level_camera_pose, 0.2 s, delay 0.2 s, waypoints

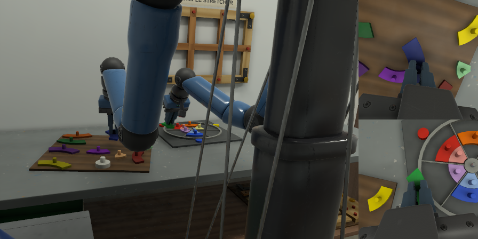R -25 328 1229, -24 83 51, 91 0 42, 10. L -218 330 1078, -3 98 20, 99 0 11, 10. Base. Camera 409, 1 26 97, 100 -4 0
R494582557476583551591500542010 L445583519497598520599500511010 B500500500

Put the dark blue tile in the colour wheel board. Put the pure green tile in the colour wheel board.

R509582562492583556599500513000 L455583527504598520598500480000 B500499500
